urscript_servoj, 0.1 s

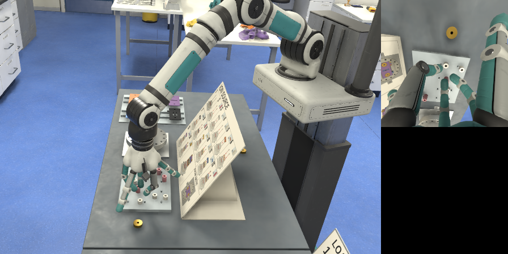R joints -16 57 77 0 45 80, 670 180 69, 0 0 -100, 44 -90 0, 23, tips 0 -20 147, 111 -37 131, 12 16 146, -11 16 147, -112 -36 130. Torso joints 803. Base. Camera 911 1027 793, -35 -79 -50, -93 37 8
servoj([-0.2862, 0.9983, 1.3519, -0.0018, 0.7886, 1.4016])
rq_move(217)
set_thumb([0.000, -0.020, 0.147])
set_index([0.111, -0.037, 0.131])
set_middle([0.012, 0.016, 0.146])
set_ring([-0.011, 0.016, 0.147])
set_little([-0.112, -0.036, 0.130])
set_torso([0.803])
set_base([0.000, 0.000, 0.0000])

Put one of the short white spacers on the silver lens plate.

servoj([-0.2831, 1.0280, 1.3309, -0.0027, 0.7813, 1.4166])
set_index([0.112, -0.037, 0.130])
set_middle([0.012, 0.016, 0.147])
set_ring([-0.012, 0.016, 0.147])
set_little([-0.113, -0.037, 0.129])
